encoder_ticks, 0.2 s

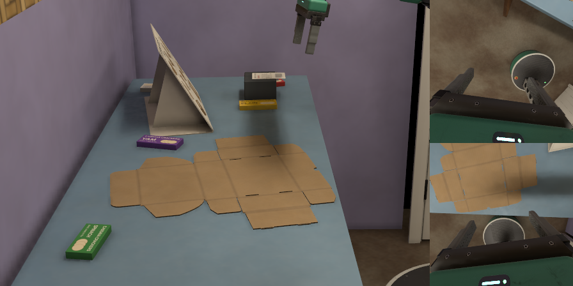R joints 99 33 -83 114 90 -96 81, 523 -92 318, 19 0 -98, -1 -100 0, 110. L joints -56 79 78 129 99 -110 30, 338 491 299, 0 0 -100, 0 -100 0, 110. Torso joints 634. Base. Camera 1005 1595 727, -13 -92 -36, -99 16 -4
3173,2428,1105,3351,3078,955,2973,110,1407,2948,2934,3512,3171,796,2390,110,634,0,0,2048

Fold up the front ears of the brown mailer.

3181,2528,1113,3438,3054,962,2956,110,1406,2949,2934,3513,3171,796,2390,110,634,0,0,2048
